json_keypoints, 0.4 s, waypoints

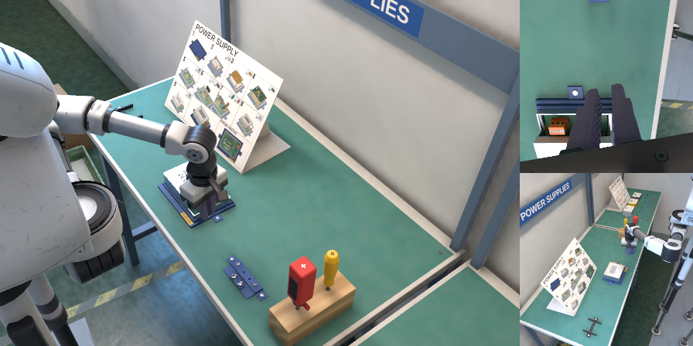R 531 149 102, 2 1 -100, -95 -31 -2, 12. Base. Camera 211 -682 1094, 35 62 -70, 87 -49 0
{"arm": {"points": [528.8, 147.9, 221.7, 546.0, 153.6, 102.0, 515.5, 143.6, 101.4]}, "base": [0.0, 0.0, 0.000]}

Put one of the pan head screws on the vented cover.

{"arm": {"points": [550.4, 39.9, 197.8, 565.6, 50.3, 77.8, 535.0, 29.4, 77.8]}, "base": [0.1, 0.2, 0.000]}
